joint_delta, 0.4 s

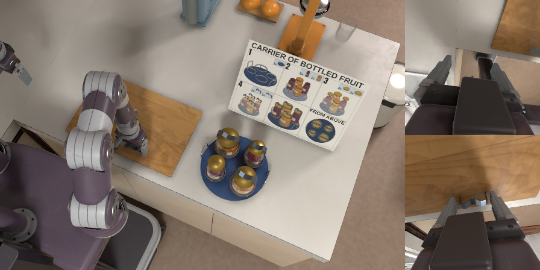R joints -20 42 43 93 12 8 8, 336 -83 938, -9 0 -100, 0 -100 0, 78. L joints 23 2 27 116 0 34 -23, 333 305 1183, 0 0 -100, 0 -100 0, 94. Torso joints 908. Base. Camera -11 -515 2330, 33 15 -93, 41 -91 0

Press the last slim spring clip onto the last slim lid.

R500506503493504497496500 B500500500
